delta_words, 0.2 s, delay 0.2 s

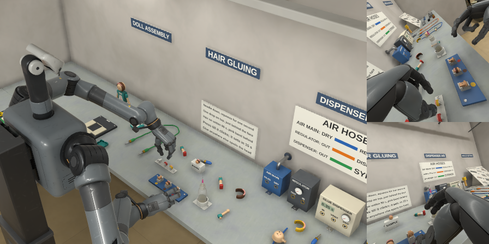R -73 1257 1278, 37 43 82, 88 -44 -16, 57, tips 16 10 124, 27 84 125, 6 84 125, -13 40 66. L -90 1237 1507, 1 100 0, -89 1 46, 11, tips 16 -27 124, 25 -66 125, 6 -44 74, -13 -40 66. Camera 1334, 0 58 82, 100 1 0

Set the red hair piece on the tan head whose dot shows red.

R near 1 close 1t500500500i500500500m500500500r500500499 L left 1 down 18 away 30 tipleft 1 open 1t500500500i500500500m500500500r500500500
